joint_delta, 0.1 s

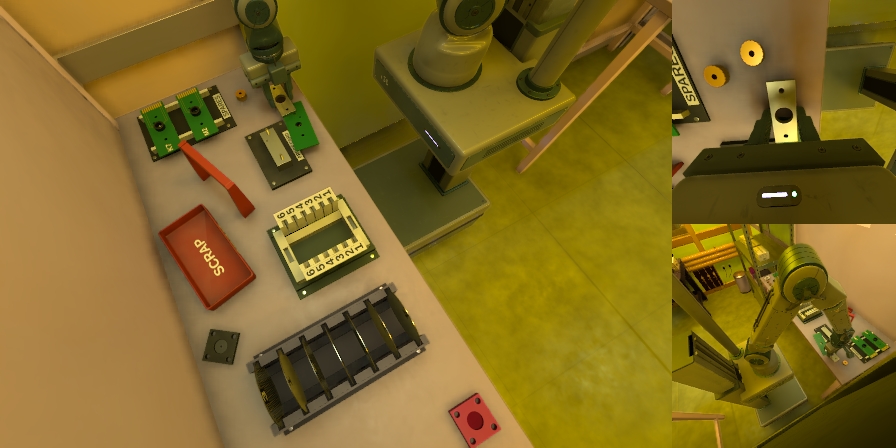R joints 28 24 10 129 -9 28 -101, 420 -125 871, 0 0 -100, -100 -1 0, 35. Torso joints 507. Base. Camera 546 428 1440, -15 -35 -93, -88 47 -4

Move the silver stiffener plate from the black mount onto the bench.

R492513494501492485507465
